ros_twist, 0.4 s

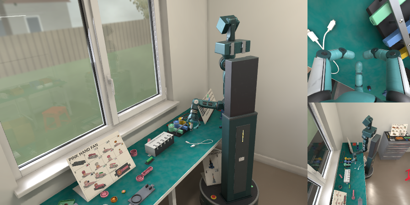R 147 278 839, 12 5 -99, 81 -58 7, 24, tips 0 -20 136, 17 10 137, -17 10 136. Base. Camera -1454 923 1803, 91 -19 -37, -24 -97 -10

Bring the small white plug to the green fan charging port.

twist: {linear: {x: -0.160, y: 0.053, z: -0.044}, angular: {x: 0.05, y: -0.07, z: 0.54}}
gripper: {position: 0.024}
thumb: {thumb_x: 0.000, thumb_y: 0.000, thumb_z: 0.000}
index: {index_x: 0.000, index_y: 0.000, index_z: 0.000}
middle: {middle_x: 0.000, middle_y: 0.000, middle_z: 0.000}
cmd_vel: {linear: {x: 0.000, y: 0.000}, angular: {z: 0.000}}
